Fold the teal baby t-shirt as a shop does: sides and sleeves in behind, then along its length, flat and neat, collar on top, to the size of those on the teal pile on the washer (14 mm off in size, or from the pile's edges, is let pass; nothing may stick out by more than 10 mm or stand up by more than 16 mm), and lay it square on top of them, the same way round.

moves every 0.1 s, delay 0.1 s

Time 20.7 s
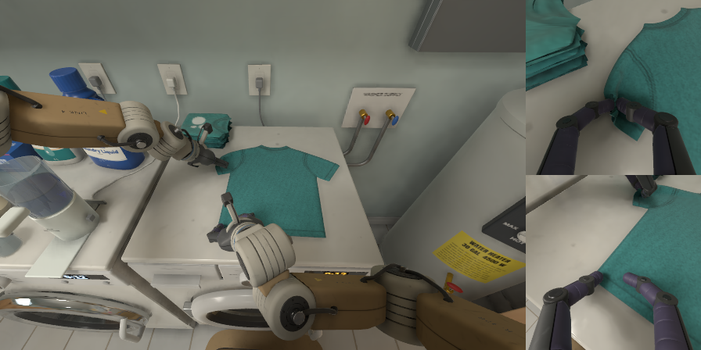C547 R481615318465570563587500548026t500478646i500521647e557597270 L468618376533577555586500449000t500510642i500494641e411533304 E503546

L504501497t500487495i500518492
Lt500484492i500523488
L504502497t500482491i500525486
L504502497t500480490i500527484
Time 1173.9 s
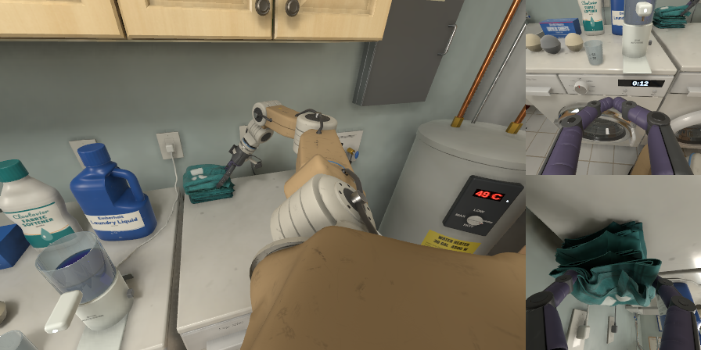C533 R465608420440580507490501401106t500437647i500560648e532547366 L422612241469541586594500535000t500507645i500493646e460613135 E425532

R501498500
R501498499499500500500t500495499i500504500
R500498499499500500500
hold
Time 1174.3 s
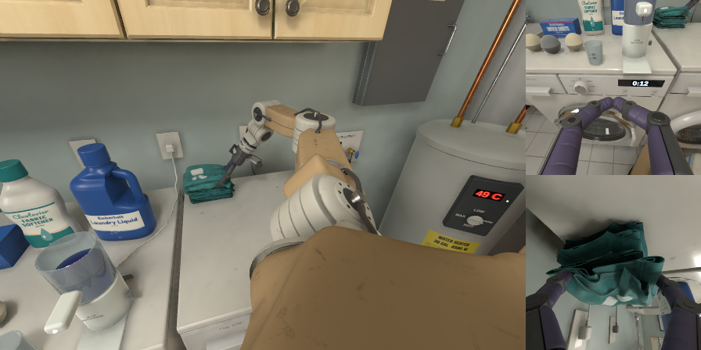C533 R466608421440580507489500401112t500434645i500563646e531546366 L422612241469541586594500535000t500507645i500493646e460613135 E425532

Rt500499500
hold
Rt500500501
hold
R501497499t500506502i500494501
R502497499t500514502i500483502
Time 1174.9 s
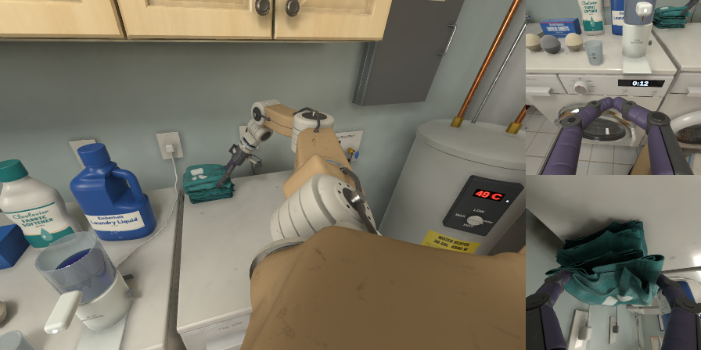C533 R465608421440580506489500401114t500433646i500564647e531546367 L422612241469541586594500535000t500507645i500493646e460613135 E425532

R502498498500499501500t500521502i500472502
Rt500520501i500473500
Rt500511500i500487499
R502499498499499500500t500510498i500494497
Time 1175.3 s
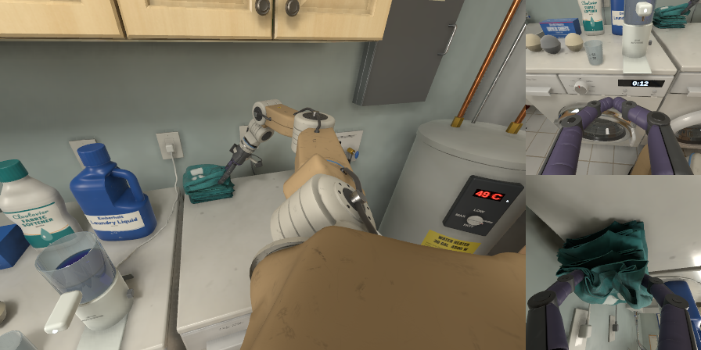C533 R466607421439579506490500401067t500453648i500536648e531546366 L422612241469541586594500535000t500507645i500493646e460613135 E425532

R502499498499498500500t500505498i500501498
Rt500496499i500511500
R502498498500499500500t500485500i500522501
R502498498500498500500t500483500i500523500
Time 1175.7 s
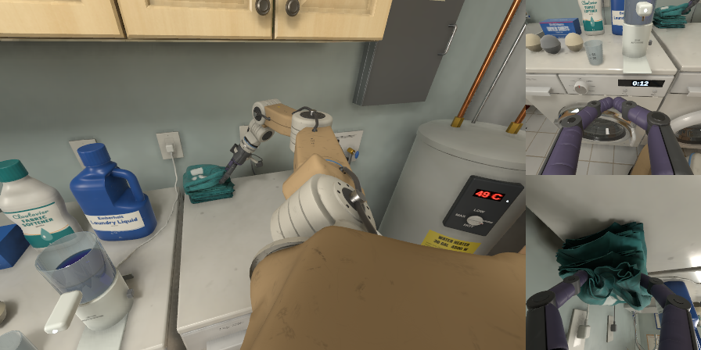C533 R466608421439579504492499400076t500452646i500545648e530545367 L422612241469541586594500535000t500507645i500493646e460613135 E425532

R502498498t500485499i500515499
R502498498500499500500t500490499
R502498498500499500500t500497499i500500499
R502498499500498500500i500499500
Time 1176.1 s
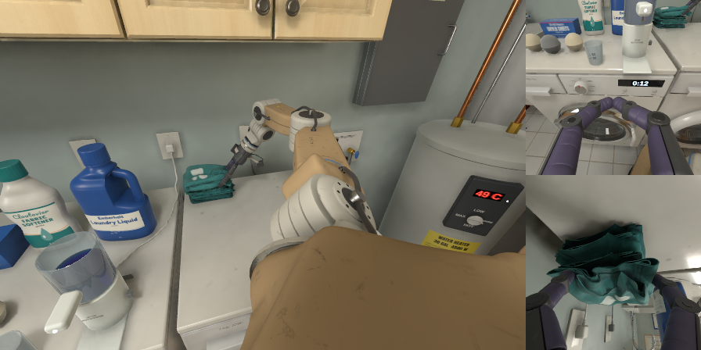C533 R467608420439579503494499400105t500437646i500559647e529545367 L422612241469541586594500535000t500507645i500493646e460613135 E425532

R502498498500498500500t500502500
R502498498500498500500t500502500
Rt500503500i500498500
R501498498500498500500t500507501i500492501
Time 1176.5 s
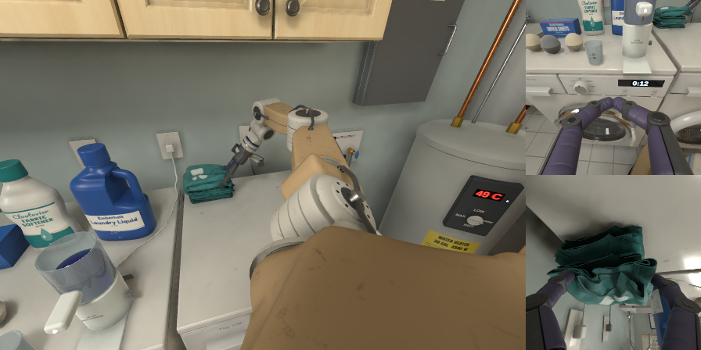C533 R467608420439579501497499400103t500439645i500558647e528544367 L422612241469541586594500535000t500507645i500493646e460613135 E425532

R502498498t500511502i500486501 Li500503498
Rt500511502i500486501
Rt500507501i500492500
Rt500504499i500498499 Li500503499
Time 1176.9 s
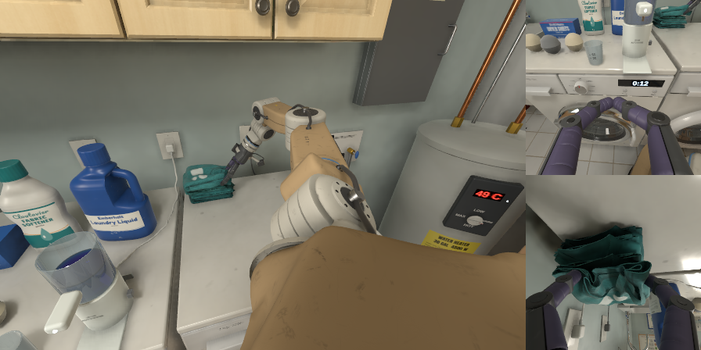C533 R467607420439579501498500400078t500449647i500544648e527544367 L422612241469541586594500535000t500507645i500493646e460613135 E425532

Rt500504499i500500499
Rt500504499i500500499
Rt500504500i500499500
hold
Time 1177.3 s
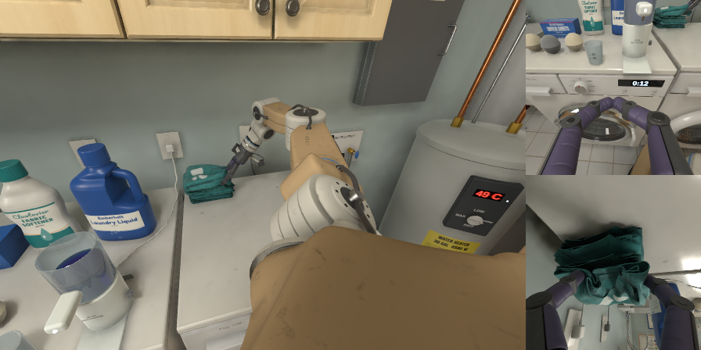C533 R467608420439579501498499400073t500453646i500543647e527544367 L422612241469541586594500535000t500507645i500493646e460613135 E425532

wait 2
Rt500501500i500501500
Rt500495500i500507500
Rt500489500i500514500
Rt500487500i500515500
Rt500489499
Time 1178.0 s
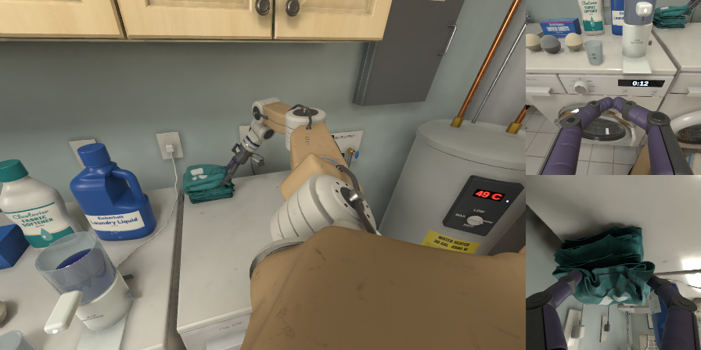C533 R467608420439579501498499400090t500446646i500552647e527544367 L422612241469541586594500535000t500507645i500493646e460613135 E425532

Rt500493499
Rt500496499
hold
Li500504498
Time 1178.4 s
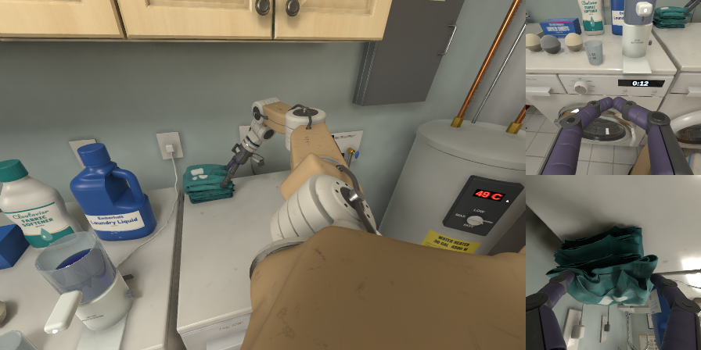C533 R467608420439579501498499400105t500437645i500559647e527544367 L422612241469541586594500535000t500507645i500493646e460613135 E425532

hold
Rt500501500
Li500504499
R500498499
Rt500501501
hold
R501497499t500501501
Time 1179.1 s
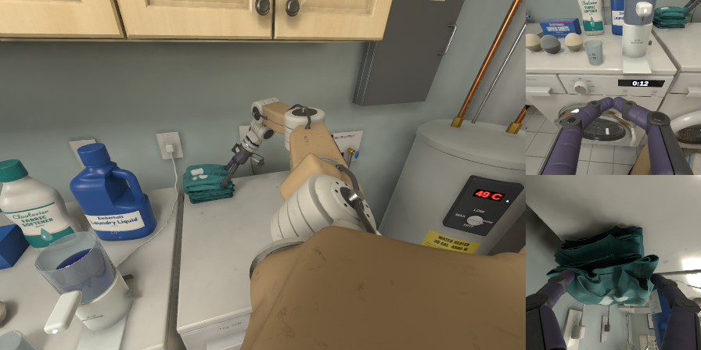C533 R467608421439579501498499400104t500439646i500559647e526544367 L422612241469541586594500535000t500507645i500493646e460613135 E425532

Rt500502501i500499500
Rt500505501i500494501
Rt500508501i500488501
Rt500508501
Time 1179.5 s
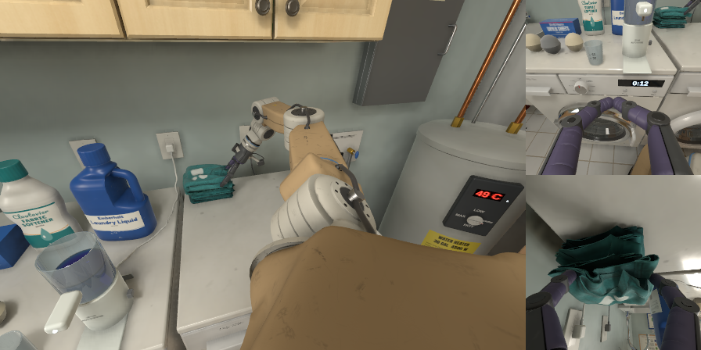C533 R467607421439579501498499400094t500443647i500554648e526544367 L422612241469541586594500535000t500507645i500493646e460613135 E425532

Rt500505500i500494500
Ri500499499
Rt500502499
R501499497t500502499
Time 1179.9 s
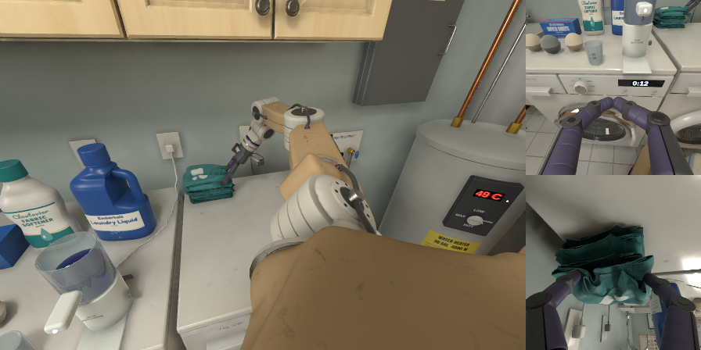C533 R467607421439579501498499400085t500447647i500549647e526544367 L422612241469541586594500535000t500507645i500493646e460613135 E425532

Rt500503500i500499500
Rt500503500
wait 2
R501498499 Li500503498
hold
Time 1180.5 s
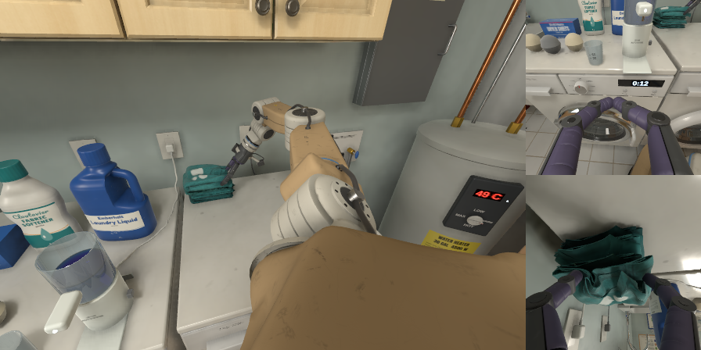C533 R467608421439579501498499400082t500449646i500548647e526544367 L422612241469541586594500535000t500507645i500493646e460613135 E425532

R500498500i500500499
R500498500
R501498500
R501498500t500501500
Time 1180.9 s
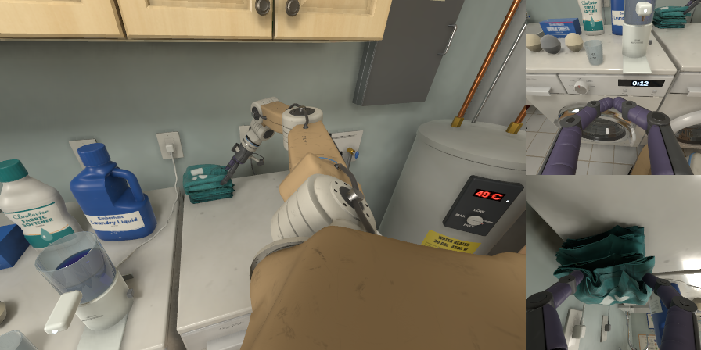C533 R467607421439579501498499400081t500451646i500548646e525543367 L422612241469541586594500535000t500507645i500493646e460613135 E425532

hold
R500498500
R500498501i500499501
hold
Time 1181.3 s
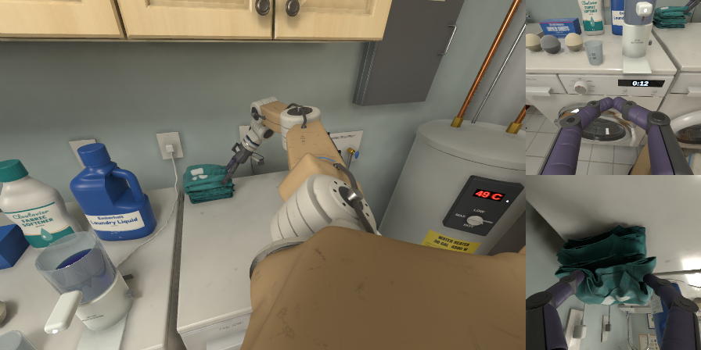C533 R467607422439579501498499400080t500452646i500549646e524543367 L422612241469541586594500535000t500507645i500493646e460613135 E425532

R501499500
R501499500i500499500
R501498500
hold
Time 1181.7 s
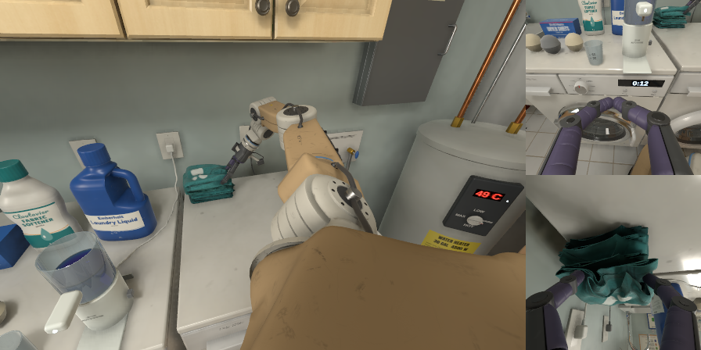C533 R467608423439579501498499400080t500452646i500548647e522543367 L422612241469541586594500535000t500507645i500493646e460613135 E425532

hold
hold
R500497498t500498500i500501500
R500496498t500490501i500508501
R500495498t500482500i500517500
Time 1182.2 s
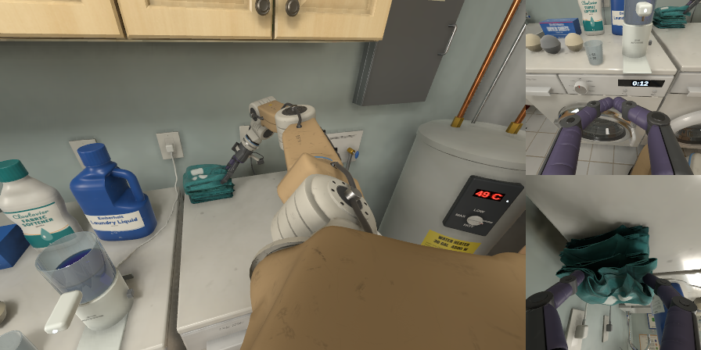C533 R467607423439579501498499400081t500451646i500549647e522543367 L422612241469541586594500535000t500507645i500493646e460613135 E425532

R501495498t500483499i500517499
hold
R501496497t500495499
R501496496t500498500i500502500
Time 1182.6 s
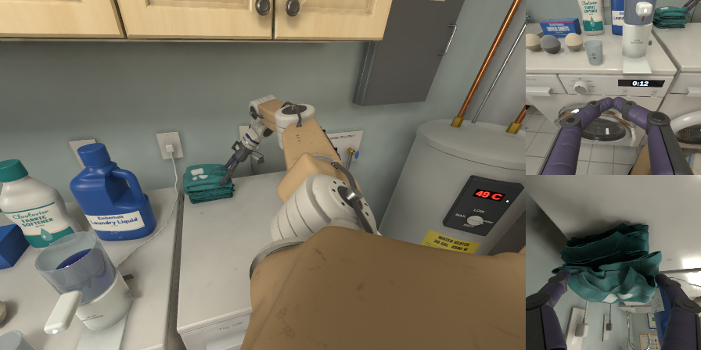C533 R467606423439579501498499400118t500432646i500567646e522542367 L422612241469541586594500535000t500507645i500493646e460613135 E425532

R502496496
R502496496
R502495497
R503495497
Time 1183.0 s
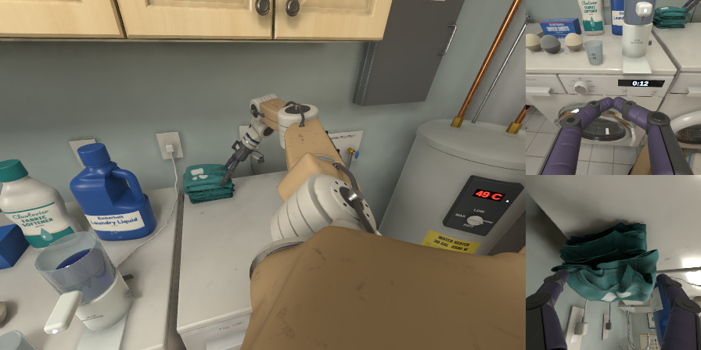C533 R467605422439579501498499400120t500431646i500568647e523542367 L422612241469541586594500535000t500507645i500493646e460613135 E425532

R503494496
R503493496
R504491497
R503490498
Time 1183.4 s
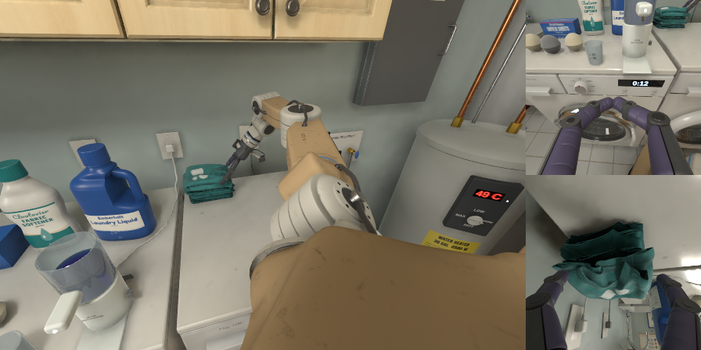C533 R468603422439579501498499400120t500431646i500568647e524541367 L422612241469541586594500535000t500507645i500493646e460613135 E425532

R503490497 Li500504499
R503490497
R502491498
R501493498
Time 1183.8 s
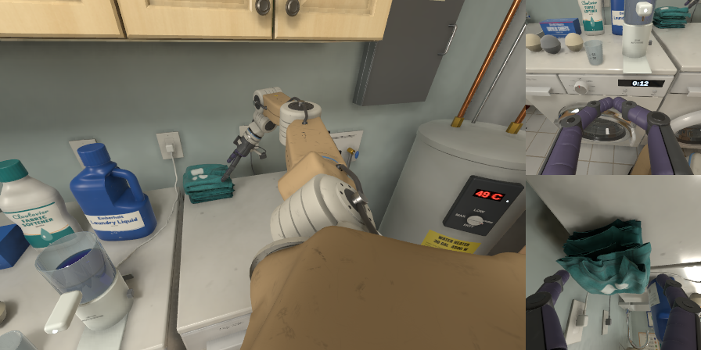C533 R469600421439579501498499400120t500431646i500568647e523540367 L422612241469541586594500535000t500507645i500493646e460613135 E425532

hold
hold
hold
R501497496500499498500t500505501i500496501
R500495495501499497500t500511502i500486503
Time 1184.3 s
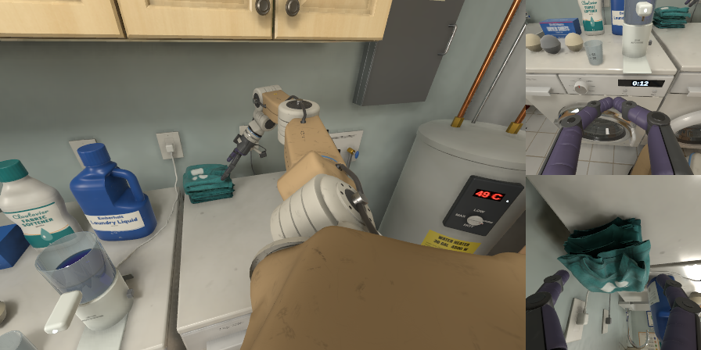C533 R469599421439579500498499400120t500431646i500568647e522539367 L422612241469541586594500535000t500507645i500493646e460613135 E425532

R499494494501499496500t500505500i500496500
R499494494501499496500i500498499
R499494494501498496500t500499499i500500498
R499494495501498497500t500501499i500498499
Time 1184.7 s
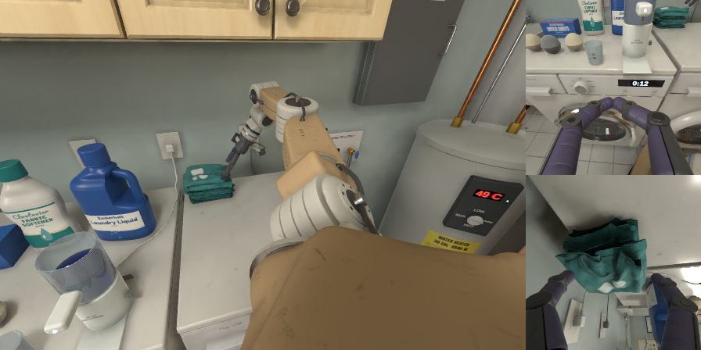C533 R469598420444583500500500400106t500438646i500561647e521537367 L422612241469541586594500535000t500507645i500493646e460613135 E425532

R499494495501499496500t500504500i500496500
R499495494501499496500t500505500i500495500
R499495494501498497500t500504500i500495500
R499495494501498497500t500508500i500496500
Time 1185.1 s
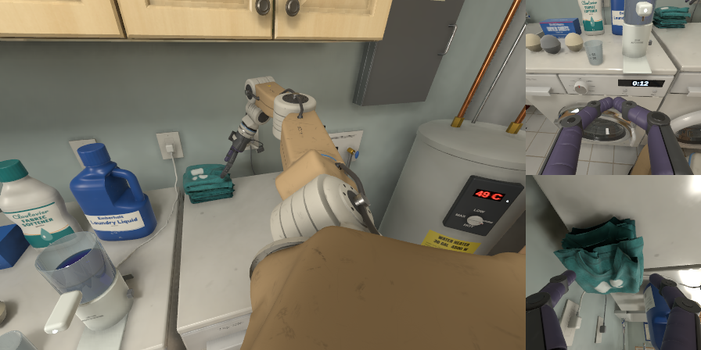C533 R468597419448585500502502400099t500441646i500557647e520536367 L422612241469541586594500535000t500507645i500493646e460613135 E425532

R499496494501499496500t500502500i500495500
R499496494501499496500t500507500i500495500
R500496494500498496500t500501500i500495500
R500497495500498496500t500507500i500495500
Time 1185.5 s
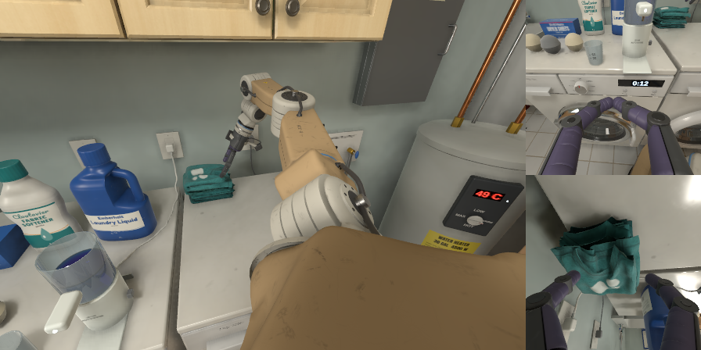C533 R468596417452588500504503400087t500447646i500551647e518535367 L422612241469541586594500535000t500507645i500493646e460613135 E425532

R499498495501499496500t500502500i500495500
R499497494501499497500t500507500i500495500
R500497494501499497500t500506500i500495500
R499498494501498496500t500507500i500495500
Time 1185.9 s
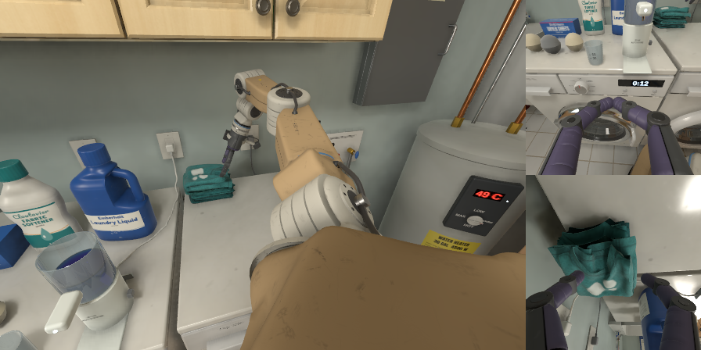C533 R467595416457591500507503400074t500454646i500545647e516533366 L422612241469541586594500535000t500507645i500493646e460613135 E425532

R499499494501498496500t500506500i500495500
R499498495501499496500i500495500
R499498495501499497500t500504500i500495500
R499498494501498497500t500505500i500495500
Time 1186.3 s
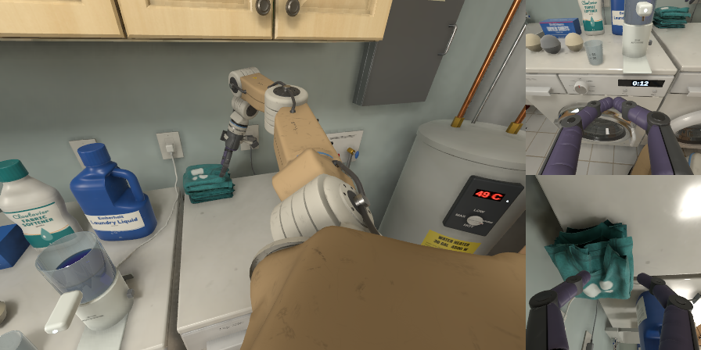C533 R467595414463593500509504400061t500461646i500539647e514532366 L422612241469541586594500535000t500507645i500493646e460613135 E425532

R500499494501498496500t500505500i500495500
R499498495501499496500t500505500i500495500
R499499495501499496500t500505500i500495500
R499499494501498496500t500505500i500495500
